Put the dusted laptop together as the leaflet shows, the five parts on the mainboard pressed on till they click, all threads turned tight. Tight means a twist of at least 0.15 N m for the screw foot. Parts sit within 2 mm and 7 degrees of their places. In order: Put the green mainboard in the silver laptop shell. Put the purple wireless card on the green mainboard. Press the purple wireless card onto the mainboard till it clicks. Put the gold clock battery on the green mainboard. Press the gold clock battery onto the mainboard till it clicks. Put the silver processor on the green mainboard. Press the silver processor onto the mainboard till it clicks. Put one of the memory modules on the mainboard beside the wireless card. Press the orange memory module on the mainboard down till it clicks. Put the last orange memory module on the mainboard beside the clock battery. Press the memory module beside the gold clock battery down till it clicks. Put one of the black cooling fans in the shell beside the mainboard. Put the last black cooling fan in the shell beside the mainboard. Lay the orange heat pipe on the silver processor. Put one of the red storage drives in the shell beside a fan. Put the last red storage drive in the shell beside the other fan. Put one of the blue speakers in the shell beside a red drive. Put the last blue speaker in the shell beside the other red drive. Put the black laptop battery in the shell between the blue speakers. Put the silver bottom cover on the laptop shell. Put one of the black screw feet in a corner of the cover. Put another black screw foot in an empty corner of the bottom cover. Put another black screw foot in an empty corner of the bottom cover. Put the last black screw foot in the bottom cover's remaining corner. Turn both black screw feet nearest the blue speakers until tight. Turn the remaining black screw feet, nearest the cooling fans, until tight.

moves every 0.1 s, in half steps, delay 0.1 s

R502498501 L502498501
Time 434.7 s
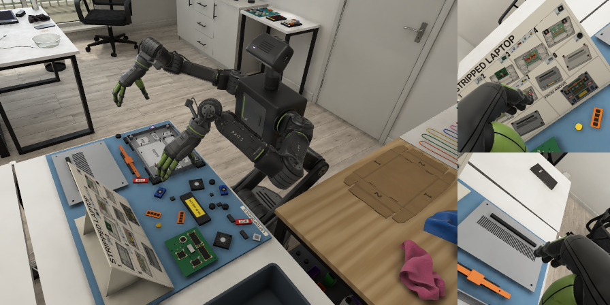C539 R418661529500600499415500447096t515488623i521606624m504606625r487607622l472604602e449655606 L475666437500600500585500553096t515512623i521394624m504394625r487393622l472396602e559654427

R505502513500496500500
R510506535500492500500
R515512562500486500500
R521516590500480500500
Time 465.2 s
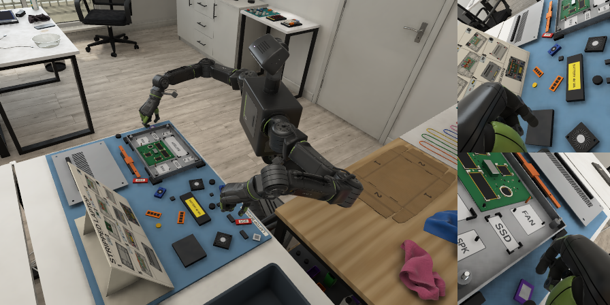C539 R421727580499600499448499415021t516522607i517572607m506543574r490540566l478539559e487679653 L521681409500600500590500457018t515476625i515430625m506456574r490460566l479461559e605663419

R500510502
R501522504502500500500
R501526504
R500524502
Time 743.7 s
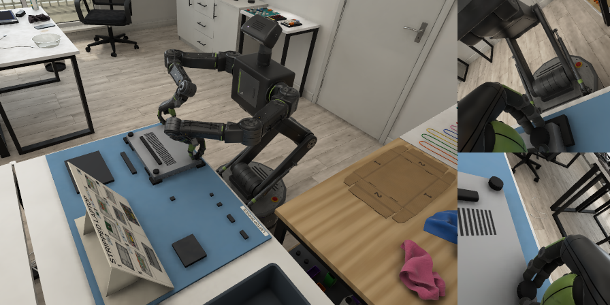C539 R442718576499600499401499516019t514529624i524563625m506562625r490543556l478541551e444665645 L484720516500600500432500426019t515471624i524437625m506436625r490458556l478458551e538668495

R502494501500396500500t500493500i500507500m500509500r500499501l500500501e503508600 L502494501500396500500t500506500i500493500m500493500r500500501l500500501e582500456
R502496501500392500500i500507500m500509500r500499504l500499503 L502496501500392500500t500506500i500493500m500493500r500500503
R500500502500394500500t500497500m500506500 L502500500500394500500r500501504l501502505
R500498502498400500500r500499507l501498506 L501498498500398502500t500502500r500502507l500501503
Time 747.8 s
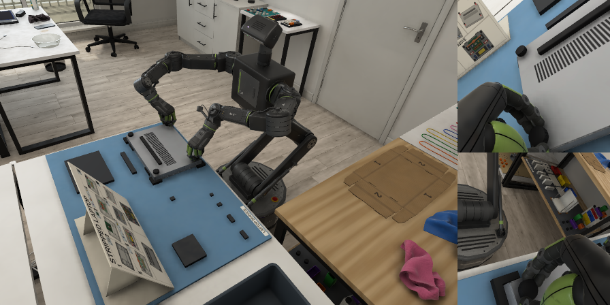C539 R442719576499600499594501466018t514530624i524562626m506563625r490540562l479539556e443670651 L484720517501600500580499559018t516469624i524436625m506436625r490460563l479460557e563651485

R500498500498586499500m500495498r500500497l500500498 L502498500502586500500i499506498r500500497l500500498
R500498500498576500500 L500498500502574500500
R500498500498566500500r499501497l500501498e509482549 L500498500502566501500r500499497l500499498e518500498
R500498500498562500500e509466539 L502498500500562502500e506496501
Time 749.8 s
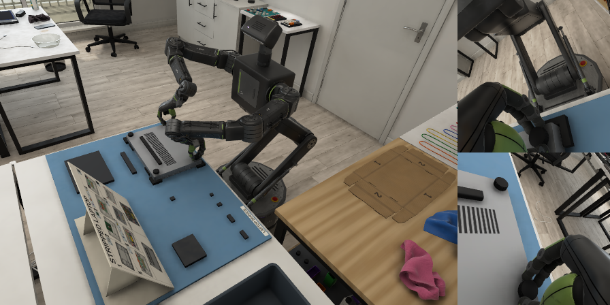C539 R442719576499600498401499516018t515529624i524561626m506562625r490543556l478542551e446651644 L484720516500600501432501427018t515470624i523437625m506437625r490458556l478459551e537664496

hold
Rt502511497i498495498m500497499 Lt500490497i500503499m499504498r500499500
R500496502t501505499i499498499m500499499 L502496501498498500500t500496499i500501500m500502499
R500496502500494500500t500499500i500501500m500501500 L502496501498492500500t500501500i500499500m500499500r500501500
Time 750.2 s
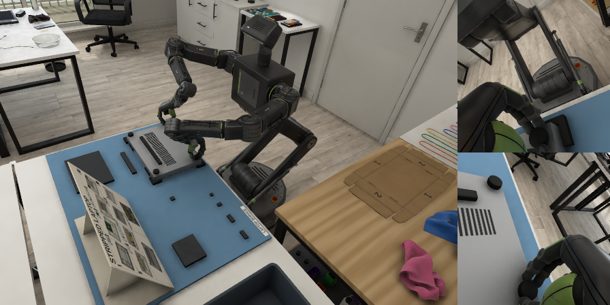C539 R442719576499600499402499519018t515529624i524562626m506563625r490543556l478542551e446651643 L484720516500600501430501429019t515471624i524437625m506437625r490458556l478458551e537664496

R500494502500460500500t500497500i501503500m500503500 L502494501498460500500t500503500i500497500m501497500r500501500e525492484
R500494502500420500500t500495500i500504500m500505500 L502494501498420500500t500504500i500495500m500495500
R500494502500398500500t500493500i500510500m500508500r500498504l500500502e500502597 L502494501498396500500t500506500i500492500m500493500r500500503l500500502
R502496501500392500500t499494500i499508500l500499503 L502496500500392500500i500494500r500501504l500501503
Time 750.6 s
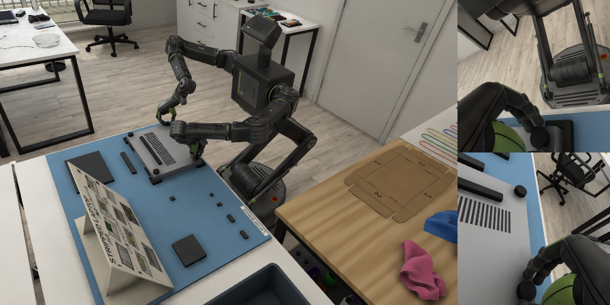C539 R442718576499600499402499480026t516525624i524565626m506567625r490543556l478542551e445651651 L484720516500600500463500407026t515475624i524433625m506433625r490458556l478459551e543663492

R502498501500396500500t500498500r500498507l501498506 L500498500500398500500t500503500m500496500r500501507l501502506e586488465
R502500501498406500500i500501500r500500504e512504571 L500498500500406500500l501502505
R502498500498414500500t500501500r500500504l500500503 L502498500500414502500r500500504l500500503
R502498500498424500500r500500502l500500502e509494531 L502498500500424502500r500500502l500500502
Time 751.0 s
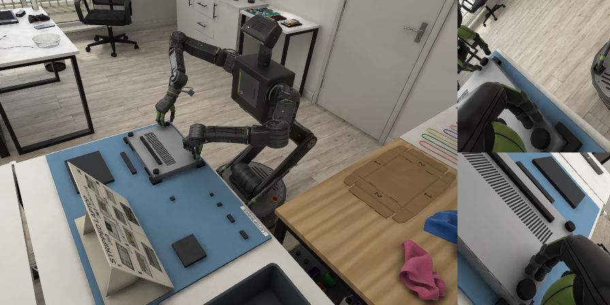C539 R441718576499600500441499419036t515521624i524572626m506572625r490541562l479540557e447652669 L484719516501600500535499407035t515478624i524428625m506428625r490460563l479461557e560661484

R500498500498432499500r500500502l500500502 L502498500500432502500r500500502l500500502
R498496500498434500500r500500502l501499502 L500498502500434500500e538470497
R499498502500436500500l500500501 L500498502500436500500e528454504
R500498502500436500500r500499501l500500501 L500496502500438500500r500500501
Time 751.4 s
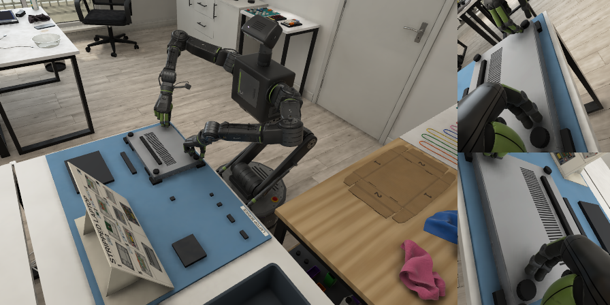C539 R441718576499600500494500400036t515521624i524572626m506572625r490541565l479539559e448653674 L484719516500600500581500441035t515479624i524428625m506428625r490459565l478461559e573654483

R502500501500436500500e491528486 L502498501500438500500
R504496499498438500500 L502498501500438500500e502460510
R504496499498440500500 L503498503500440500500e502492501
R502500501500440500500 L502498501500442500500e499518496
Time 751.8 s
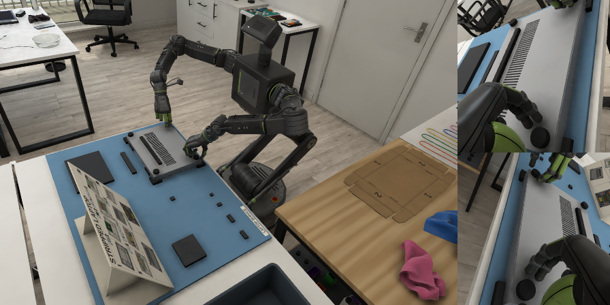C539 R442718576499600500534500406036t515521624i524572626m506572625r490540566l478539560e447657671 L484720516501600500597499477035t515479624i524428625m506428625r490460566l478461559e575646484

R502498500500440502500 L500498500500440500500e492528494
R502500500500430502500 L500498498500430500500
R500498502500418500500 L500498500500416500500
R500498502500408500500e495508417 L498496500498406500500
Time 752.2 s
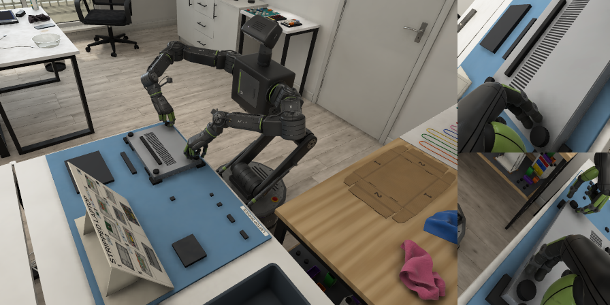C539 R442718576499600500575500434036t515521624i524572626m506572625r490540566l478539560e444662662 L484720516501600500597499525035t515479624i524428625m506428625r490460566l478461559e573651483

R500498502500400502500 L498498500498398500500
R502498500500394502500 L500498502500394500500e401490533
R502502500500392502500 L502500501500392500500
R502502501500412502500 L502502501498412499500
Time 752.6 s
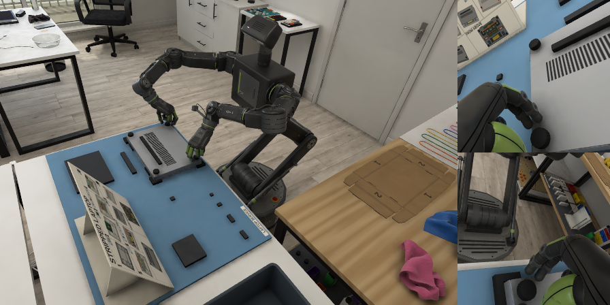C539 R442718576500600498600500503036t515521624i524572626m506572625r490540566l478539560e444664643 L484719516500600500553500585035t515479624i524428625m506428625r490460566l478461559e556649488

R503502503502454501500 L503502503500454498500
R500498502502486501500 L503498503500486498500
hold
L502498500500500500500
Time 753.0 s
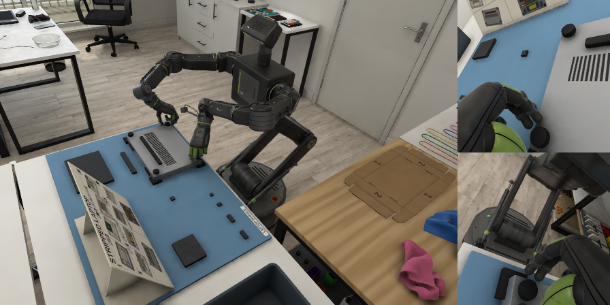C539 R443719576500600499594500534036t515521624i524572626m506572625r490540566l478539560e446664633 L484720517500600500525500597035t515479624i524428625m506428625r490460566l478461559e546650493

Rt500505500i500494500m500496501 Lt500495500i500504500m500504500
R502498501498504500500e499496502 L500500500
R502498501t500505500i500494500m500495500e499496502 L500500500500502500500t500495500m500504500
R500498502500504500500t500504500i500494500m500494500e500498502 L502498501500504500500t500496500i500504500m500504500
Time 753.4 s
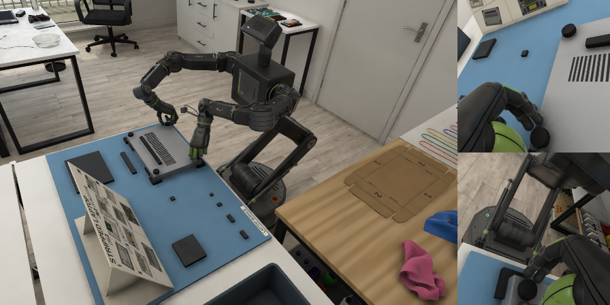C539 R443719576500600499595501532027t515525624i524567626m506569626r490540566l478539560e446664633 L484720516500600500525500597028t515475624i524432625m506431625r490460566l478461559e546650493

R502500501500504500500t500504500i500494500m500494500 L502498501500504500500t500496500m500504500
R502500501500504500500t500504500i500494500m500495500 L502498500500504500500t500496500i500504500m500504500
R500498500500504500500t499500500i499499500m500494500 L500498500500504500500t500501500i500504500m500504500
R500498500t500504499i499496499m500497499 L500498500500504500500t500501500m500504501
